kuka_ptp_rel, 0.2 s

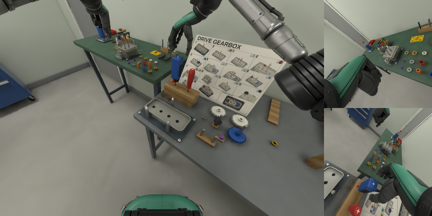R joints 103 19 -59 54 82 -79 -18, 690 -77 260, 0 -1 -100, 65 76 -1, 65, tips 15 7 125, 21 87 125, 4 87 125, -12 87 121, -28 89 109. L joints 124 26 -104 51 73 -62 42, 779 250 292, 18 12 -98, -96 -22 -20, 0, tips 21 -44 80, 17 -48 125, 6 -43 74, -10 -40 66, -22 -39 60. Torso joints 167. Base. Head 0 35. Camera 184 0 446, 66 0 -75, 0 -100 0

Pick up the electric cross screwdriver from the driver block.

R: PTP_REL {A1 -0.68, A2 -0.21, A3 0.44, A4 -0.24, A5 0.66, A6 0.24, A7 -1.60}
R: GRIP(65.3)
